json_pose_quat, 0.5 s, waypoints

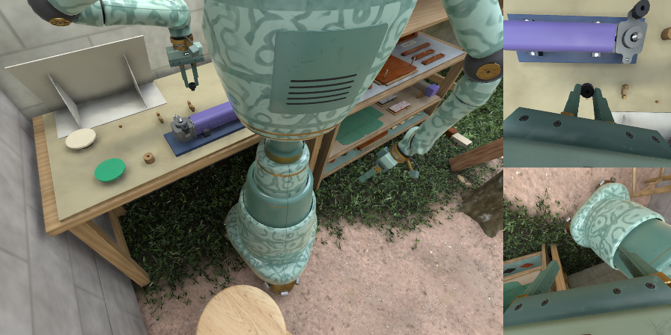R -23 -343 644, 11 44 -89, -53 78 32, 110. L 263 275 923, -8 -1 -100, -20 98 0, 23. Base. Camera -546 181 1408, 63 -9 -77, -15 -99 -1
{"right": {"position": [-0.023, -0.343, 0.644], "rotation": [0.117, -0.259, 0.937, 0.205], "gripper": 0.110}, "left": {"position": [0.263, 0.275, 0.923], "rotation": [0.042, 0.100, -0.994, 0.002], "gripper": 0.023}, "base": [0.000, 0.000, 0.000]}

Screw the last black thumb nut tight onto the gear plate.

{"left": {"position": [0.263, 0.274, 0.923], "rotation": [0.042, 0.099, -0.994, 0.001], "gripper": 0.015}, "base": [-0.025, 0.021, 0.183]}
